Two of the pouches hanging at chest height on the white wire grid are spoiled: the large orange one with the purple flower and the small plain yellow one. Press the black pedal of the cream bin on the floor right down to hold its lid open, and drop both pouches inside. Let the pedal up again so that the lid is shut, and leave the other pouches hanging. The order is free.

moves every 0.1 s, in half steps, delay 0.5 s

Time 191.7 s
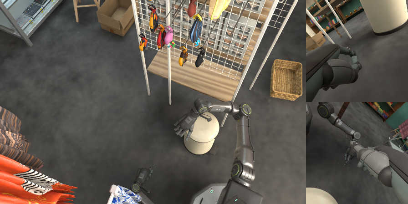C563 R526924415493600506425499434000t577614595i528595625m506600632r484593626l462581608e620908437 L454999361518596522472527408000t539407613i534370644m506452576r489455570l474455565e492973267

R554522474516460494500
R558524474518456495500
R560524475518456495500
R560524475516456494500
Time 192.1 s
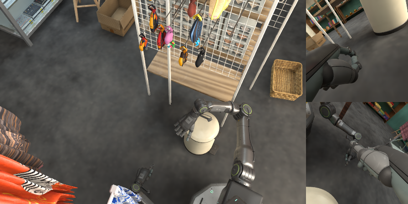C563 R527925414493599507428500430000t577614595i528595625m506600632r484593626l462581608e621908437 L454999361518596522472527408000t539407613i534370644m506452576r489455570l474455565e492973267

R559524477517456492500
R559526477517456492500
R559526480517456492500
R558526481514456493500
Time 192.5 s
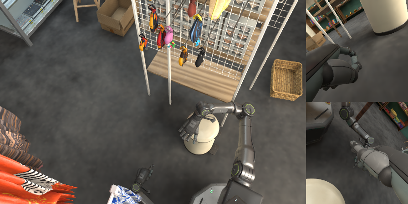C563 R536929411493599515445509417000t577614595i528595625m506600632r484593626l462581608e626904437 L454999361518596522472527408000t539407613i534370644m506452576r489455570l474455565e492973267

R559528484514456493500
R558528486514456493500
R559532491516456491500
R557538497516456491500
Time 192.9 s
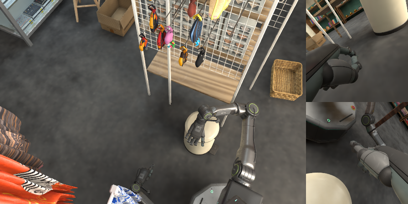C563 R545933407492597523467519408000t577614595i528595625m506600632r484593626l462581608e631901436 L454999361518596522472527408000t539407613i534370644m506452576r489455570l474455565e492973267

R556546506516458491500
R555554511516460491500
R544564513513470492500
R529570510509480494500
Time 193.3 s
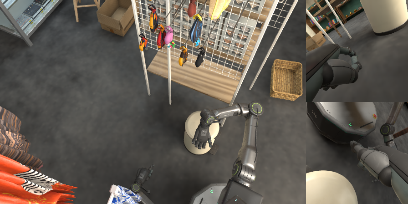C563 R553937406489595528488527405000t577614595i528595625m506600632r484593626l462581608e635898435 L454999361518596523472527408000t539407613i534370644m506452576r489455570l474455565e492973267

R515572510 L500498500
R505570511
R500562517
R497552522
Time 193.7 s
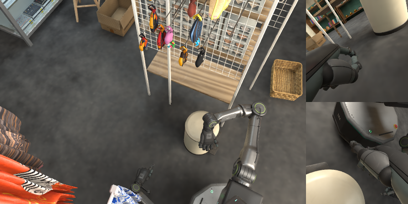C563 R562946407486593534514536408000t577614595i528595625m506600632r484593626l462581608e641897433 L454999361518596523472527408000t539407613i534370644m506452576r489455570l474455565e492973267

R497534529500498500500
R498520535500496500500
R500508539498492499500
R504502541497490498500
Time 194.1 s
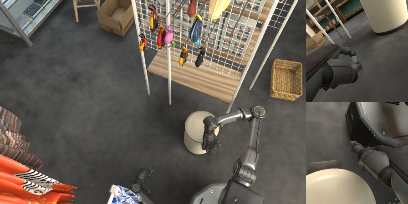C563 R565957409485592536521538410000t577614595i528595625m506600632r484593626l462581608e641911431 L454999361518596522472527408000t539407613i534370644m506452576r489455570l474455565e492973267

R505500539497490498500
R505500542498492499500m500498500
R504500537500494500500m500497500
R503500531500496500500l501498500
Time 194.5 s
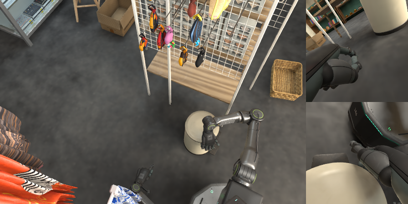C563 R564963414485592535522538410000t577614595i528595625m506600632r484593626l462581608e642916430 L454999361518596522472527408000t539407613i534370644m506452576r489455570l474455565e492973267

R502500518i500498500r500498500
R502498508m500496500
R504496493r500498499
R508490481i500498500r500498499l501497500
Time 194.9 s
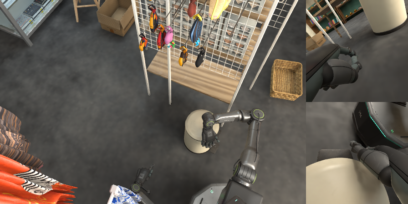C563 R565963419483593532528535411000t577614595i528597625m505602632r484595626l462583608e643914430 L454999361518596523472527408000t539407613i534370644m506452576r489455570l474455565e492973267

R511470469m501496499r500498499
R511446462m501499499r500500501l500499500
R505416465500506500500i500501500m500501500r500501501l499501500
R491396470500516500500m500502500
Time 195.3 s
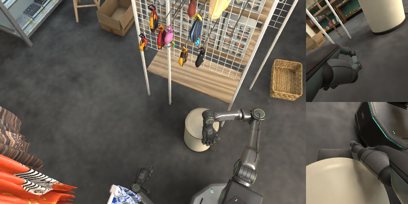C563 R565964421483594531530535411000t577614595i528596625m505601632r484594626l462582608e643913430 L454999361518596522472527408000t539407613i534370644m506452576r489455570l474455565e492973267

R471380478500526500500
R455376484500536500500m500501500l500501500
R442390490500538500500
R434408494499538502500
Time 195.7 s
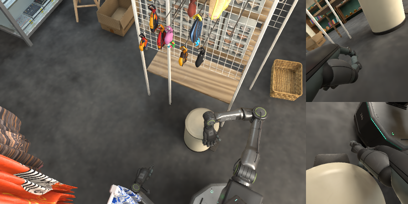C563 R567959417483593532529536411000t577614595i528595625m506598632r484592626l463580608e645902431 L454999361518596522472527408000t539407613i534370644m506452576r489455570l474455565e492973267

R435428497500532500500
R442444497500526500500
R458462498500518500500
R474478499
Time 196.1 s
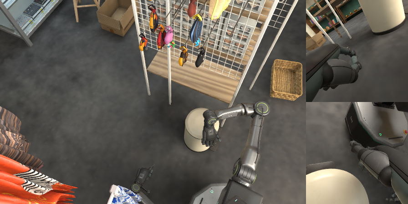C563 R562941413488593534516536408000t577614595i528596625m506600632r484593626l462581608e638893434 L454999361518596522472527408000t539407613i534370644m506452576r489455570l474455565e492973267

R488490499
hold
hold
hold
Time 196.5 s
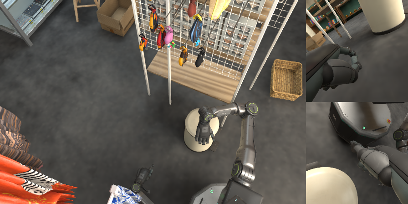C563 R553930413494593535500535406000t577614595i528596625m506600632r484593626l462582608e623904437 L454999361518596522472527408000t539407613i534370644m506452576r489455570l474455565e492973267

hold
hold
hold
hold
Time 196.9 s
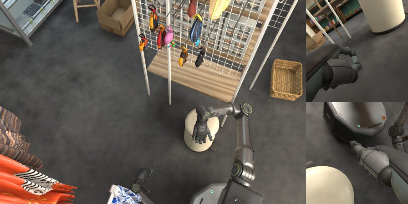C563 R551928413495594535497535406000t577614595i528596625m506600632r484593626l462582608e620906438 L454999361518596522472527408000t539407613i534370644m506452576r489455570l474455565e492973267

hold
hold
hold
hold
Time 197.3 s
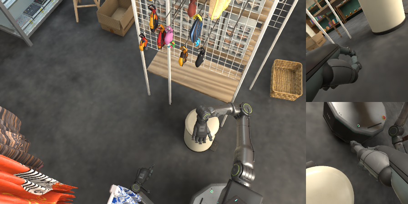C563 R551928413495593535497535406000t577614595i528596625m506600632r484593626l462582608e620906438 L454999361518596522472527408000t539407613i534370644m506452576r489455570l474455565e492973267

hold
hold
hold
hold
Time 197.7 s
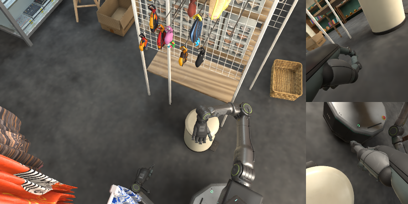C563 R551928413495593535497535406000t577614595i528596625m506600632r484593626l462582608e620906438 L454999361518596522472527408000t539407613i534370644m506452576r489455570l474455565e492973267

done
